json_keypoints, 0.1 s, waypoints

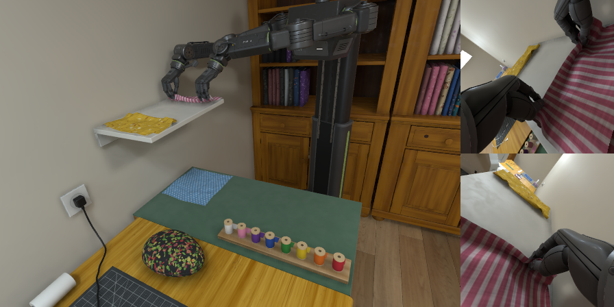R 742 -243 423, 7 2 -100, 97 23 7, 0, tips 13 34 105, 18 42 106, 3 41 107, -11 38 102, -23 40 91. L 671 -94 423, 7 0 -100, -100 -2 -7, 0, tips 20 -46 99, 17 -52 107, 4 -32 101, -11 -39 102, -24 -40 92. Base. Camera 1167 806 673, -49 -74 -45, -80 59 -9
{"right": {"points": [733.5, -244.9, 543.2, 732.0, -245.0, 422.8, 751.5, -240.4, 424.2], "thumb": [12.5, 33.6, 104.6], "index": [18.1, 42.3, 105.6], "middle": [2.7, 41.3, 106.6], "ring": [-10.5, 37.9, 102.3], "little": [-22.8, 40.2, 91.4]}, "left": {"points": [662.2, -94.2, 543.2, 661.0, -93.8, 422.7, 680.9, -93.4, 424.2], "thumb": [19.9, -46.2, 99.1], "index": [17.3, -52.4, 106.9], "middle": [4.2, -31.5, 101.1], "ring": [-10.7, -38.7, 102.4], "little": [-23.5, -40.4, 91.9]}, "base": [0.0, 0.0, 0.000]}

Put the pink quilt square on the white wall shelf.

{"right": {"points": [732.4, -244.2, 543.6, 730.5, -244.8, 423.1, 750.8, -240.1, 424.6], "thumb": [19.2, 73.7, 77.2], "index": [14.5, 18.1, 91.8], "middle": [5.0, 26.2, 97.4], "little": [-22.7, 40.2, 91.4]}, "left": {"points": [662.0, -94.0, 543.6, 660.2, -93.4, 423.2, 680.1, -92.9, 424.5], "thumb": [18.6, -68.4, 82.8], "index": [16.3, -24.5, 93.3], "middle": [4.2, -28.4, 99.0], "ring": [-10.7, -39.6, 102.4], "little": [-23.4, -40.3, 91.9]}, "base": [18.1, 8.7, 0.000]}
